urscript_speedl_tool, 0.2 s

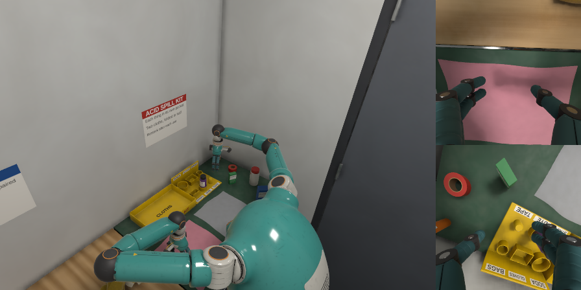R 26 987 1298, -1 100 -2, -13 -2 -99, 79, tips 0 -49 146, 12 47 147, -12 47 147. L -129 1063 717, 2 100 -2, -78 2 62, 76, tips 0 47 145, 12 -46 146, -12 -46 146. Base. Camera 1117, 2 55 84, 100 -3 0

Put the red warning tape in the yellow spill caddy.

speedl(in_tool([0.146, -0.206, 0.078, 0.00, 0.00, 0.00]), a=5) # right
rq_move(93) # right
set_thumb([0.000, 0.000, 0.000]) # right
set_index([0.000, 0.000, 0.000]) # right
set_middle([0.000, 0.000, 0.000]) # right
speedl(in_tool([0.000, 0.000, 0.000, 0.00, 0.00, 0.00]), a=5) # left
rq_move(101) # left
set_thumb([0.000, 0.000, 0.000]) # left
set_index([0.000, 0.000, 0.000]) # left
set_middle([0.000, 0.000, 0.000]) # left
set_base([0.000, 0.000, 0.00])
